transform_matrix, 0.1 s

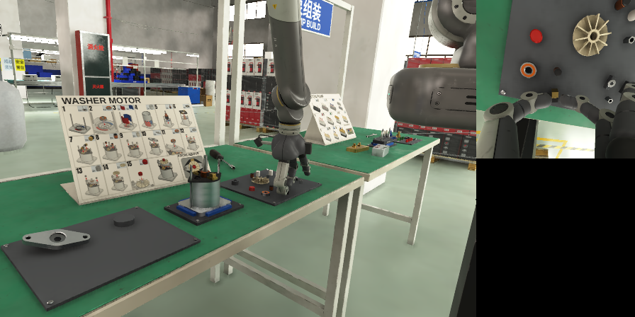R 396 -210 14, -1 -12 -99, -4 -99 12, 13, tips 0 -19 158, 30 123 158, 0 17 161, -30 125 157. Base. Camera 184 688 328, 37 -90 -24, -92 -39 5
matrix: 0.999 -0.039 -0.005 0.396 -0.039 -0.992 -0.122 -0.210 0.000 0.123 -0.992 0.014; gripper: 0.013; thumb: 0.000 -0.019 0.158; index: 0.030 0.123 0.158; middle: 0.000 0.017 0.161; ring: -0.030 0.125 0.157
base: 0.000 0.000 0.000

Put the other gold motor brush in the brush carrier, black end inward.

matrix: 0.999 -0.039 -0.004 0.397 -0.039 -0.992 -0.122 -0.210 0.001 0.122 -0.992 0.014; thumb: 0.000 -0.020 0.159; index: 0.030 0.125 0.157; middle: 0.000 0.018 0.160
